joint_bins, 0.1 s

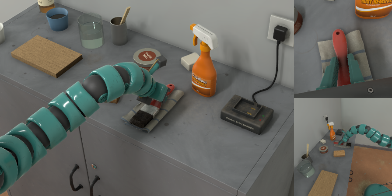R joints 14 12 -27 16 -29 -25 -24, 776 87 24, 53 33 -78, 53 -85 0, 20. Torso joints 739. Camera 289 -936 1015, 30 69 -66, 90 -43 -4

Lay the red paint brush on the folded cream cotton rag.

128 128 128 128 128 128 128 107 128
